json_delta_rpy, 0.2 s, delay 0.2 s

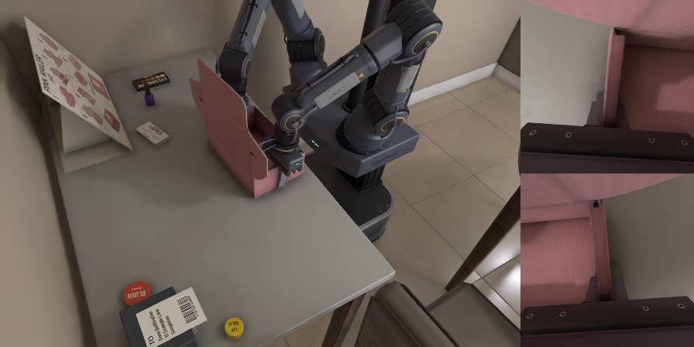R 454 -11 21, 8 1 -100, 7 -100 0, 9. L 439 229 20, 8 1 -100, 7 -100 -1, 9. Base. Camera 832 794 800, -34 -58 -74, -86 50 1

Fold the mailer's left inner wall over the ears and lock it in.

{"right": {"position": {"x": -0.7, "y": -0.6, "z": 22.5}, "grip": 0.27}, "left": {"position": {"x": 0.1, "y": 0.6, "z": 24.1}, "grip": 0.27}}
